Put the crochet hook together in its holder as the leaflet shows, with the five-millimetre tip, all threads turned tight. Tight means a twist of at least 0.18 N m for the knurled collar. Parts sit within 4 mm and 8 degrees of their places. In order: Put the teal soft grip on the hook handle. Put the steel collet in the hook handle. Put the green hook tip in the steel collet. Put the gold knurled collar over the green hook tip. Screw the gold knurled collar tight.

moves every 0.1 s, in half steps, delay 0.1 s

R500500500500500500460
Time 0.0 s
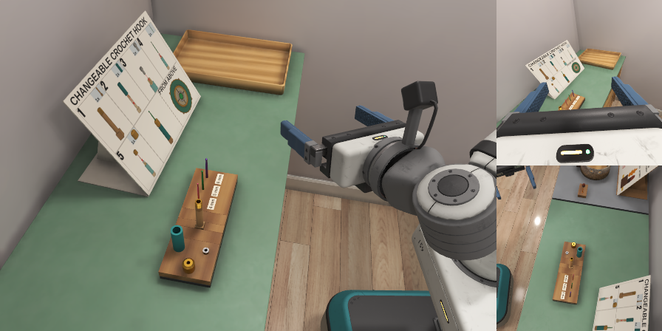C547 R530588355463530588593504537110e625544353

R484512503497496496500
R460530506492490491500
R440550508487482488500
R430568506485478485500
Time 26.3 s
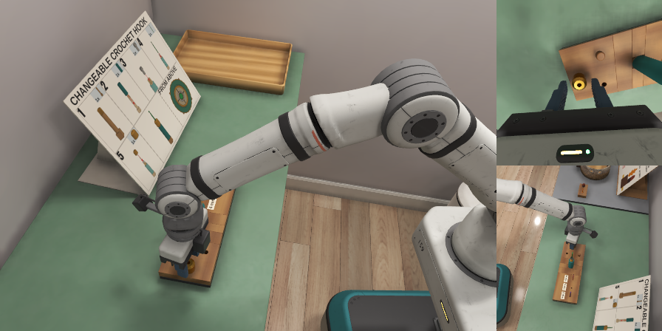C547 R478685350502600500535500594042e557582356

R502510500
hold
hold
hold
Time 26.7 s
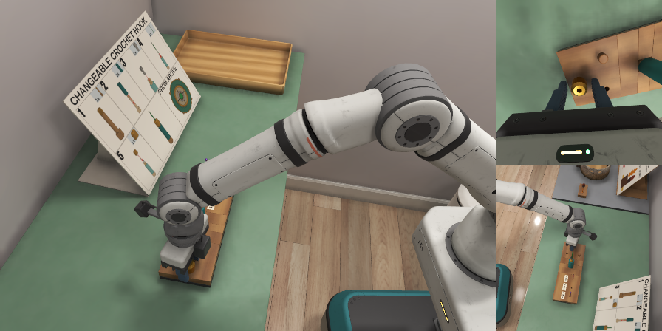C547 R478688350501600500535500594042e557583356

R500498500500500500460
R500500502500500500460
R500500502500500500460
R500500500500500500467
hold
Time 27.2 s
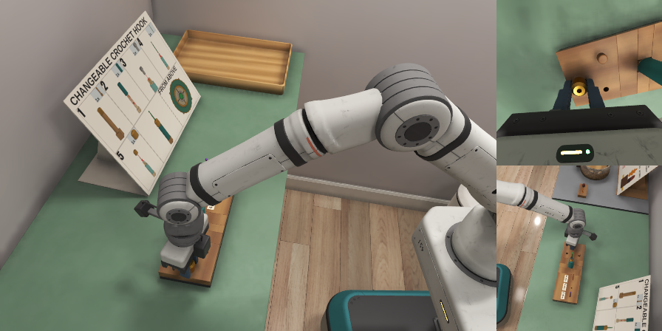C547 R478688350501600500535500594025e557583356

hold
R500494500
R500488500
R500478500
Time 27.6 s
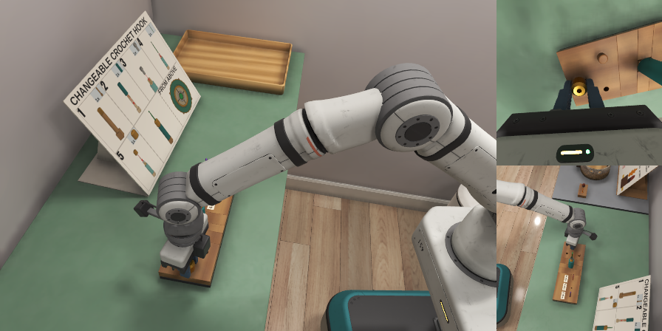C547 R478687350501600500535500594025e557582356

R500472500
R500456500
R500434502
R502418508
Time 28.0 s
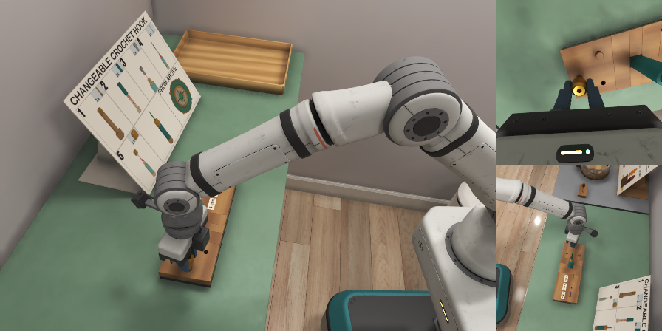C547 R478679350501600500535500594025e559580356

R503408514
R503408524
R505412536
R509426553
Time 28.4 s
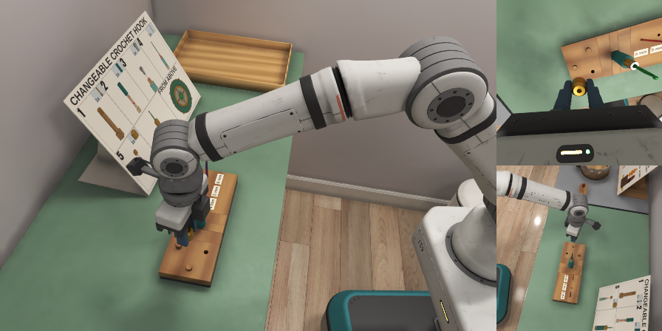C547 R478659354501600499535500594025e565573358

R510444571
R512466579
R511486575
R510498559
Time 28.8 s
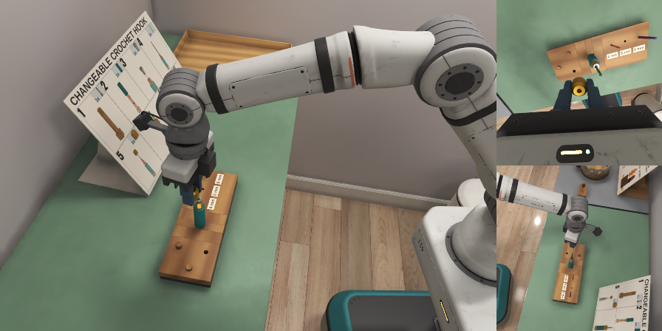C547 R481649369501600499535500594025e569569364

R506504542500500500500
R503504524
hold
hold
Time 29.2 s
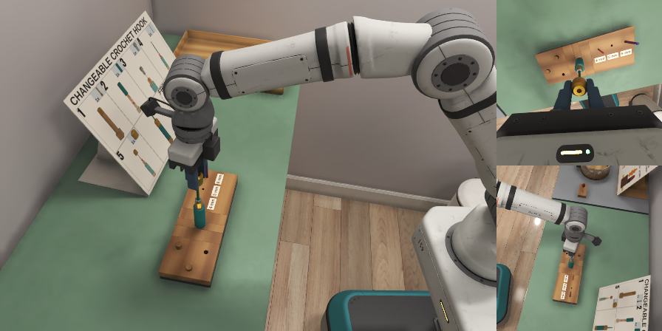C547 R482650377501600499535501594025e570569368

hold
R500516500
R500536500
R500544500500500502500
R502542500501500506500
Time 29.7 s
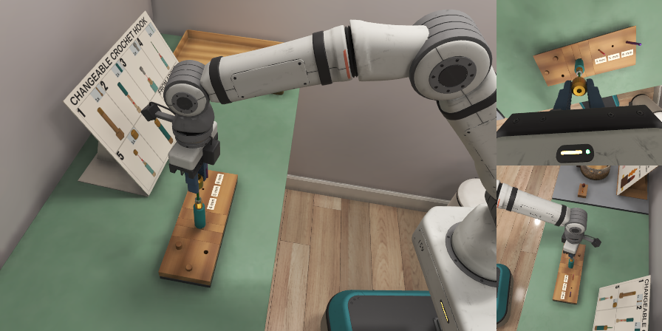C547 R481655377501600499535500594025e569570369

R502536500504500511500
R502532500507500517500
R502528500508500519500
R502522500505500515500
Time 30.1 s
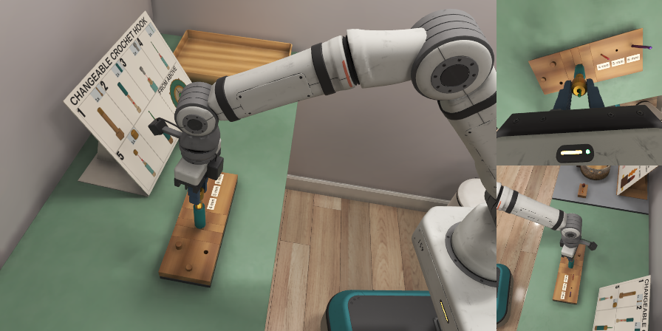C547 R482662377493600502535500594025e570568368

R502514500
R502508500
R498504500
R496502501
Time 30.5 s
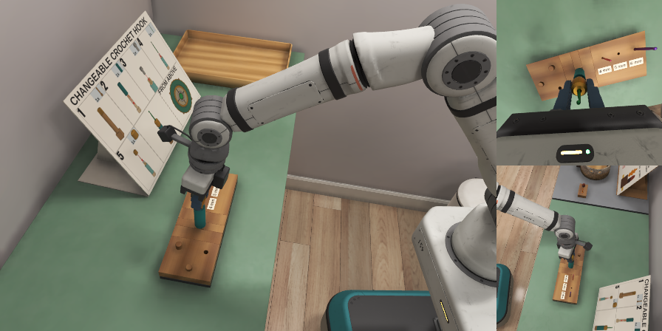C547 R482666377487599504535501594025e572567367

R498502500499500496500
R500502500496500491500
R500502500495500485500
R500504500492500481500
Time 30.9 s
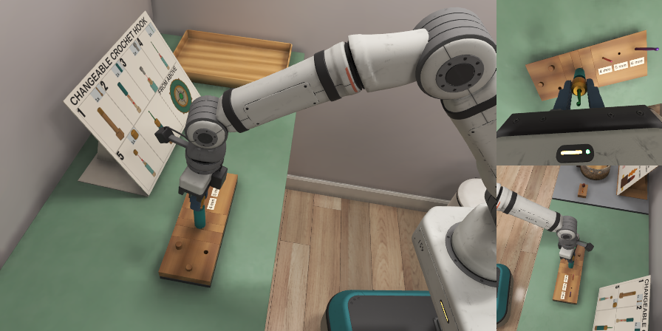C547 R481667377492600503535500594025e569570368

R502506500493500485500
R502508502496500493500
R500504500500500498500
hold
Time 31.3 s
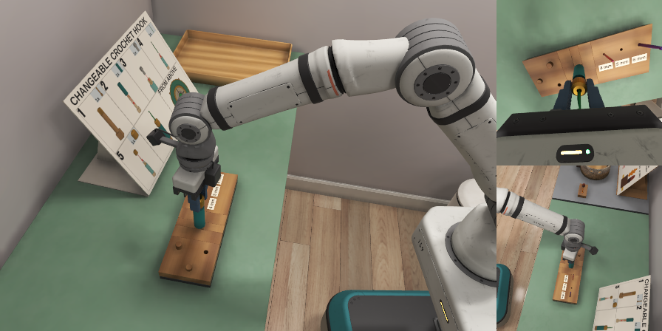C547 R482668377500600499535501594025e566573369

hold
R502504500500546498500
R502504500500592500500
R502504500500610500500
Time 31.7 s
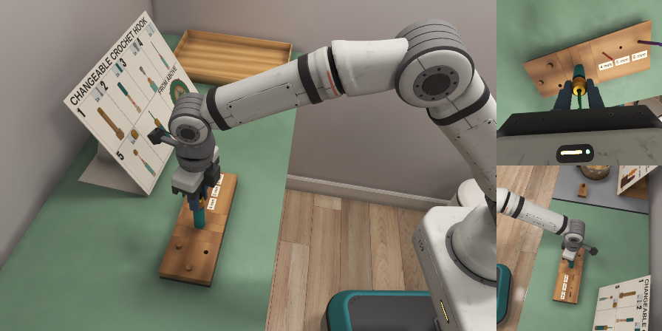C547 R482668377501600499547500588025e565573369

R500504500500612498500
R500504502502612498500
R502504502502612498500
R502504502502612500500
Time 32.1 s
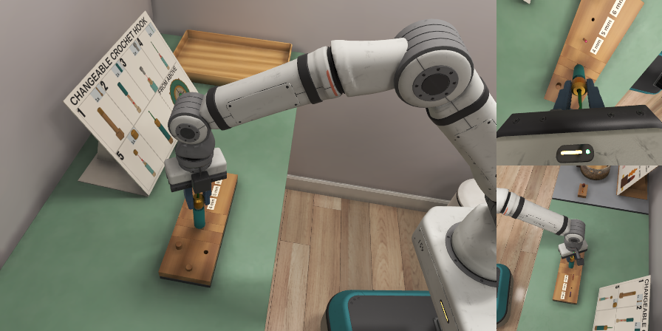C547 R481668377501600499597500525024e565573369

R502504502502610498500
R502504502502610498500
R502504502502612498500
R504504499502612498500
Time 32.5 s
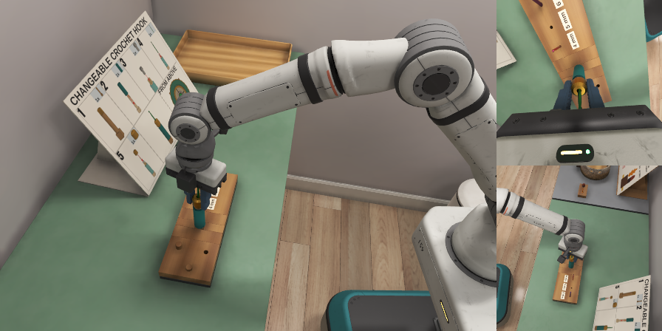C547 R481668377500600499578499437025e566573369

R504504499500612498500
R504504499500612498500
R502504500500612498500
R502504500500612498500
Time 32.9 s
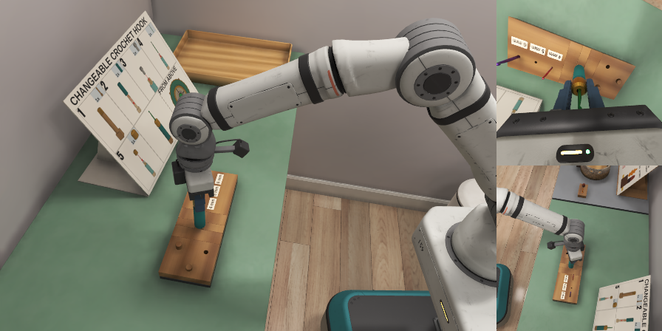C547 R481668377500600499515499401024e566573369

R502504500500612498500
R504504499500610498500
R504504499500610498500
R502504500500612498500
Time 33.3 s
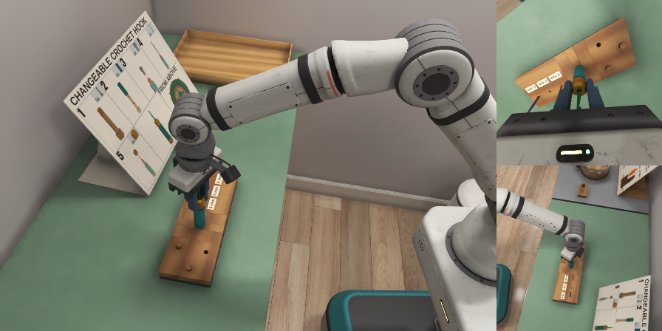C547 R481668377500600499430500429024e566573369

R502504500500612498500
R502504500500612498500
R502504498500612498500
R502504498500612498500
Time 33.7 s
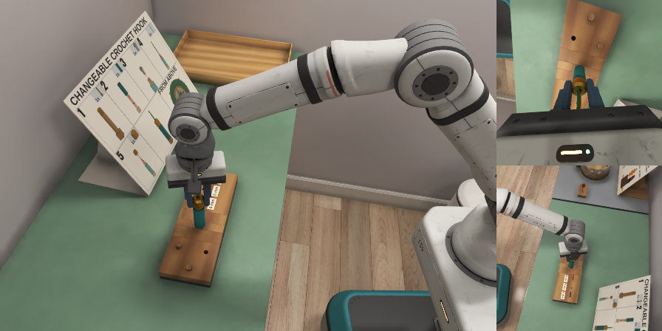C547 R481668377501600499400501494024e565573369

R502504498502612500500
R504504499500612500500
R502504500500610498500
R502504500500610498500
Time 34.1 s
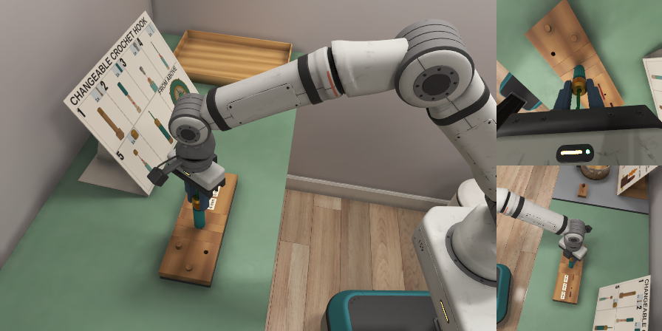C547 R482668377500600499437501577024e565573369

R502504498500604498500
R502504500500566498500
R502504500500524498500
hold
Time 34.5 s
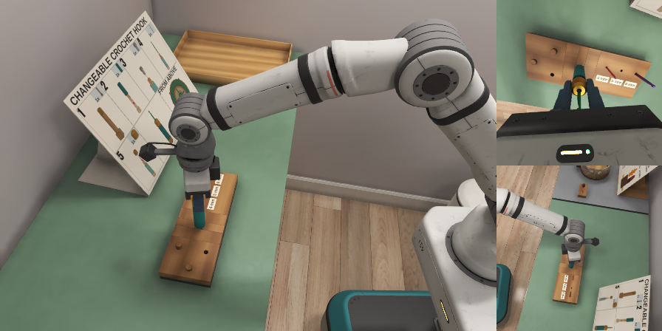C547 R481668377501600499491501600024e565573369

hold
R500500500500500500500
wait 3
R502502500500496500510
R502504500500486498507
R502504500500450498500
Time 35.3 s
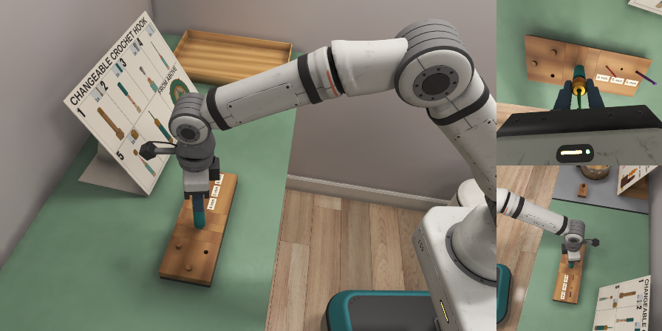C547 R482668377501600499489501599031e565573369

R500502500500412500500
R500498500498394500500
R500498500498390500500
R500500500498388500500
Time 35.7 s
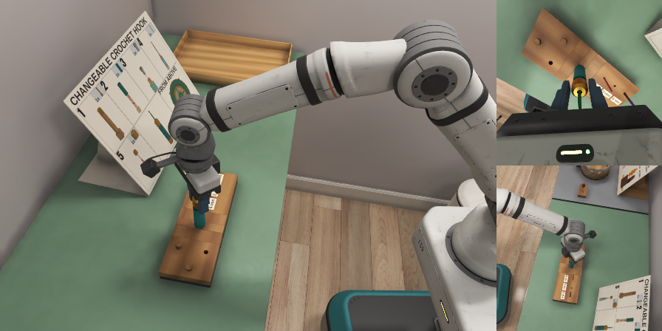C547 R482669377501600499430502572031e565573369

R502500500500388500500
R500500500500390500500
R500500500498390500500
R500500500498390500500
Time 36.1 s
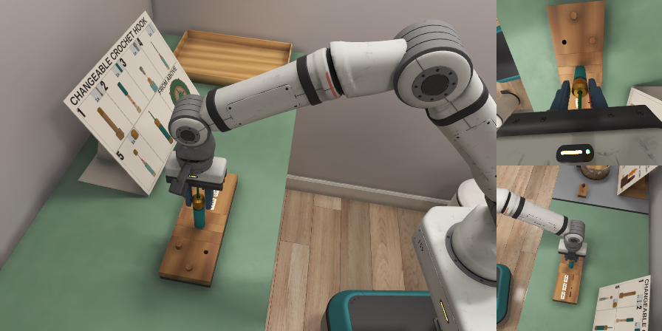C547 R482669377501600499400501496031e565573369

R500498500498390500500
R500498500500390500500
R500500500500390500500
R502500500498390500500
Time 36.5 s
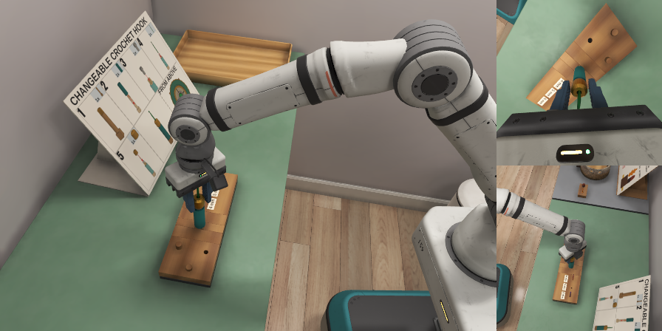C547 R482669377501600499428500430031e565573369

R502500500498390500500
R500500500500390500500
R500500500500390500500
R500500500500390500500
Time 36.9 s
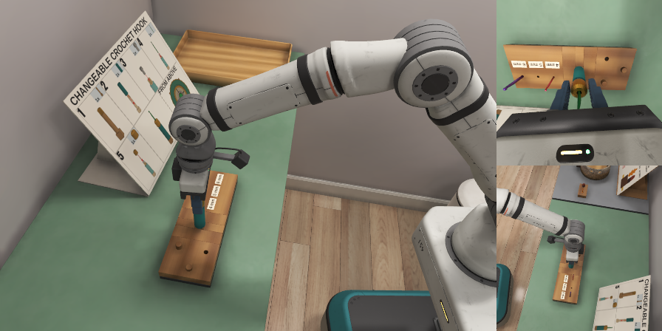C547 R482669377501600499514499401031e565573369

R500498500500390500500
R500498500498388500500
R500500500498388500500
R500500502500390500500
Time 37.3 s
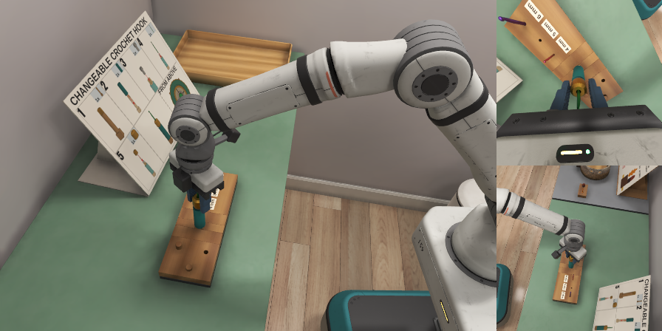C547 R482669377501600499577499436031e565573369

R502500500500390500500
R502500500498390500500
R500500500498390500500
R500500500500390500500
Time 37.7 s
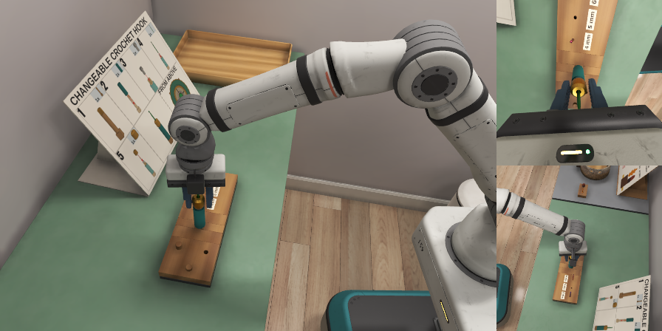C547 R482669377501600499597499525031e565573369

R500500500500390500500
R500498500498390500500
R500498500498398500500
R500500500498436500500
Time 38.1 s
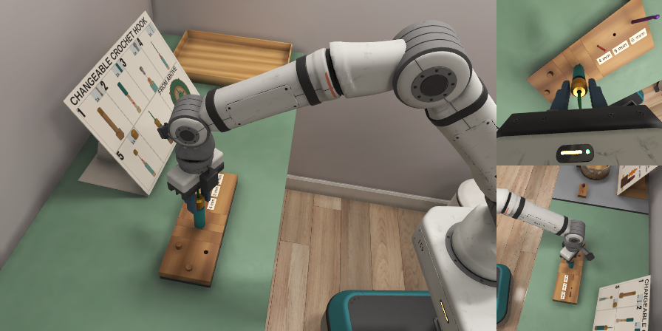C547 R482669377502600499555500583031e565573369

R500500500500478500500
hold
hold
R500498500500504500469
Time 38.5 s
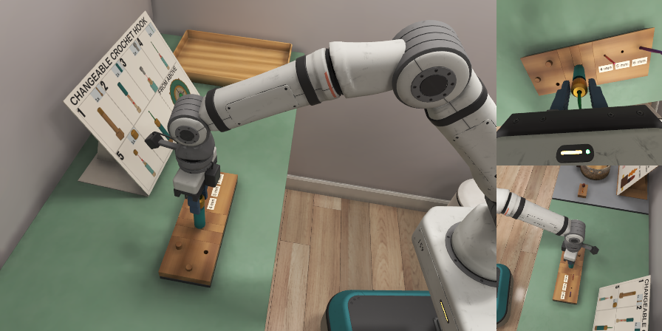C547 R482669377502600499530500595031e565573369

R500498500500514500500
R500500500500552502500
R502500500500590502500
R502500500500606500500
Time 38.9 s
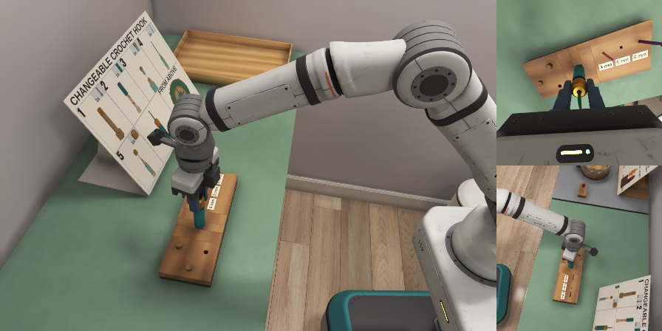C547 R482669377501600499547500588025e565573369

R500500500502610498500
R500500500502612498500
R502500500502610500500
R502500502502610500500
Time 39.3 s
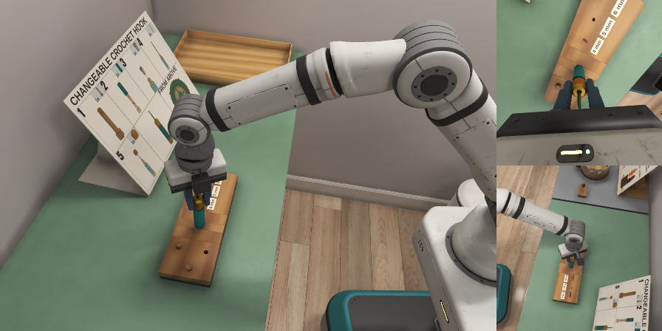C547 R481669377501600499597499526025e565573369

R502500502502610498500
R502500502500610498500
R502500500500610498500
R502500500502612498500
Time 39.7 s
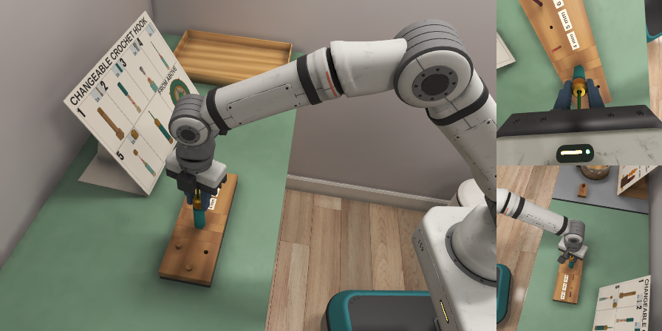C547 R481669377500600499578499437025e565573369

R502500500502612498500
R502500500500610498500
R502500500500610498500
R502500500500610498500
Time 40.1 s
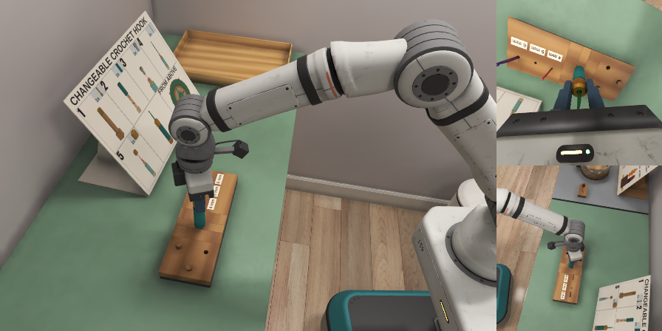C547 R481669377501600499505499400025e565573369

R502500500500610500500
R502500500500610500500
R502502500500610498500
R502502500502612498500
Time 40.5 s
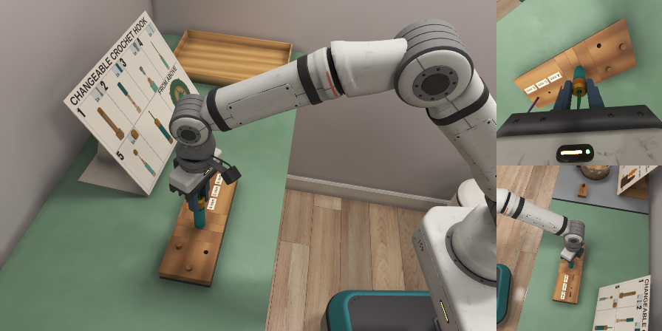C547 R482669377500600499430500429025e565573369

R502500500502612498500
R502500500502610498500
R502500500500610498500
R502502500502610498500
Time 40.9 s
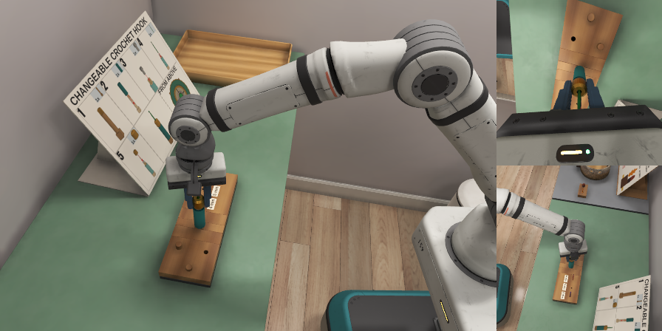C547 R481669377501600499400501505025e565573369

R502502500502610498500
R502502500502610498500
R504502499500610498500
R504502499500610498500
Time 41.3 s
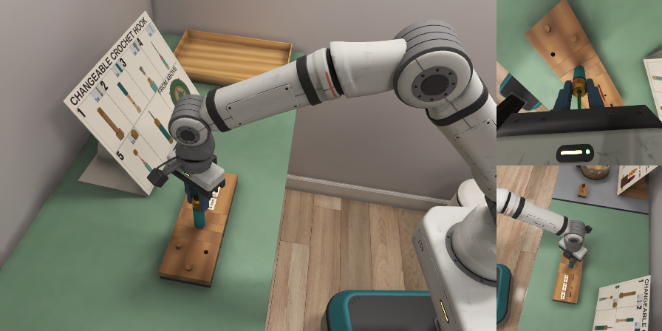C547 R481669377500600499437501577025e565573369

R504502499500604498500
R502502500500564498500
R502500500500522498500
hold
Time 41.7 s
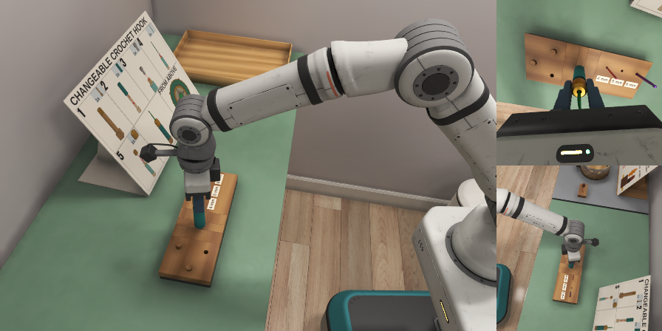C547 R481669377500600499490501600025e566573369

hold
R502500500500496498510
R502500500500486498507
R502500500500448498500
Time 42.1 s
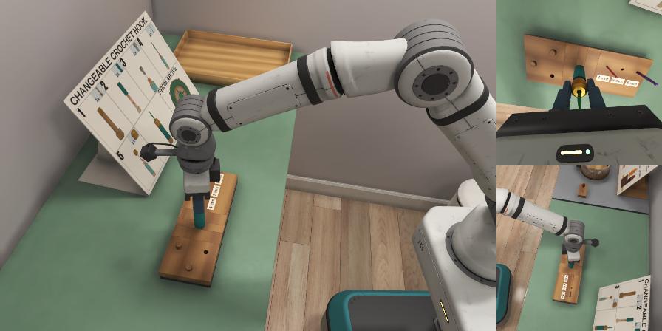C547 R482669377501600499487501599035e565573369

R500500500500410498500
R500500500498392500500
R500500500498390500500
R500498500498390500500
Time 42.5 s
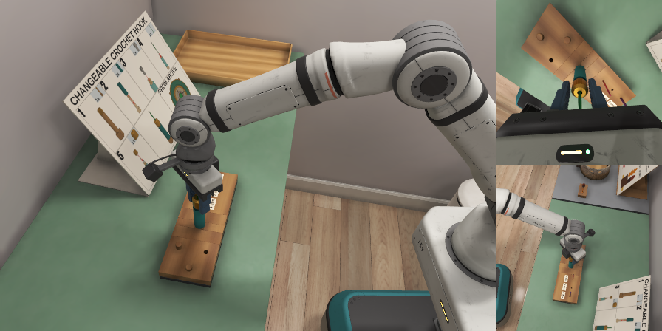C547 R482669377501600499430502571031e565573369

R500498500500390500500
R500500500500390500500
R500500500498390500500
R500500500498390500500
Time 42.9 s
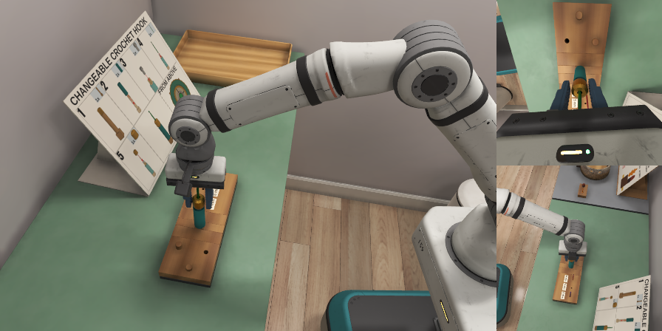C547 R482669377501600499401501486031e565573369

R500498500498390500500
R502498500500390500500
R500500500500390500500
R500500500500388500500
